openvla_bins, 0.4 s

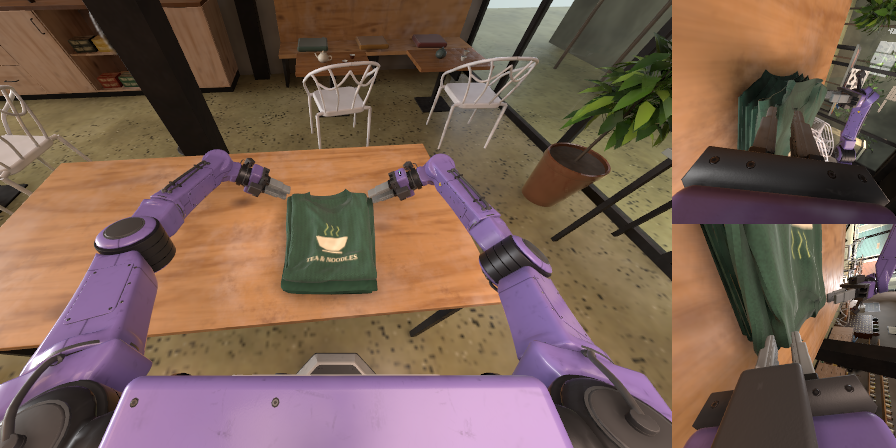R 129 -95 760, -85 32 42, -53 -49 -69, 22. L -175 -108 767, 83 31 47, 56 -49 -66, 22. Base. Head 0 54. Camera 672, 0 -58 -81

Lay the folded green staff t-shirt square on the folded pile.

139 121 119 128 128 128 61 118 122 118 128 128 128 60 128 128 128 128 128
